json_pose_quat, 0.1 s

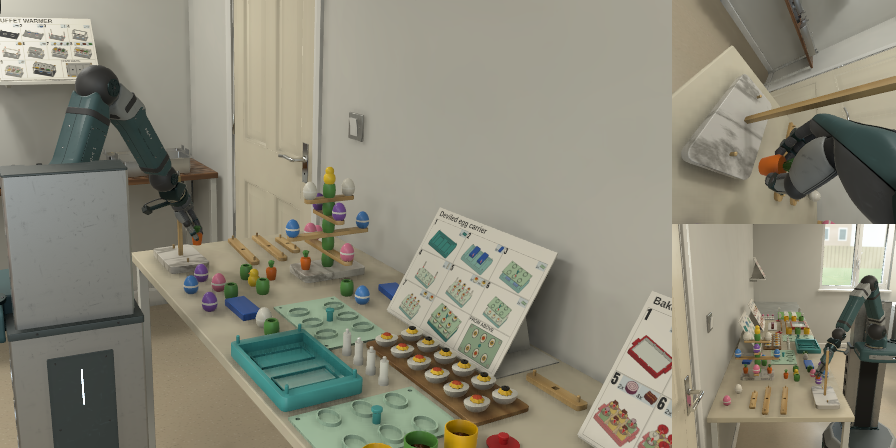R 405 -400 110, -13 -41 -90, 95 -32 0, 24, tips 16 26 124, 22 66 125, 4 65 125. Base. Camera -1670 151 745, 87 -42 -27, -43 -90 3
{"arm": {"position": [0.405, -0.400, 0.110], "rotation": [0.130, 0.793, 0.568, -0.177], "gripper": 0.024, "thumb": [0.016, 0.026, 0.124], "index": [0.022, 0.066, 0.125], "middle": [0.004, 0.065, 0.125]}, "base": [0.000, 0.000, 0.000]}

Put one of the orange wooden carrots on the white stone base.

{"arm": {"position": [0.417, -0.351, 0.109], "rotation": [0.133, 0.770, 0.599, -0.173], "gripper": 0.010, "thumb": [0.017, 0.040, 0.120], "index": [0.021, 0.057, 0.123], "middle": [0.004, 0.061, 0.123]}}
